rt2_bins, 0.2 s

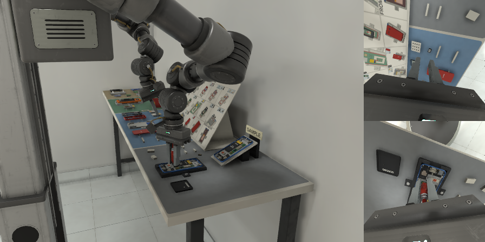R 313 29 41, 0 0 -100, -58 82 0, 15. L 338 348 133, 35 5 -94, -94 1 -35, 22. Base. Camera 105 -773 430, 27 92 -29, 96 -28 0

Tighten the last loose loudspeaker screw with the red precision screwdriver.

0 128 128 129 128 128 190 254 128 128 128 128 128 128 204 128 128 128
